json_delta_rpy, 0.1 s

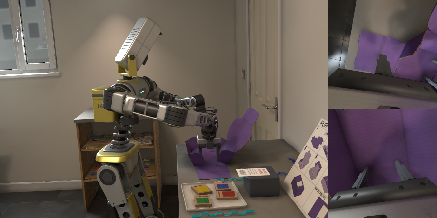R 419 10 16, -4 20 -98, 98 22 0, 70. L 376 244 58, 18 -6 -98, 31 -94 12, 0. Base. Camera 614 -1615 565, -24 96 -18, 97 23 -6

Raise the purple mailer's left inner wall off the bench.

{"left": {"position": {"x": -8.5, "y": 17.7, "z": -6.5}, "rotation": {"roll": 0.0, "pitch": 2.9, "yaw": 0.9}, "grip": 0.36}}
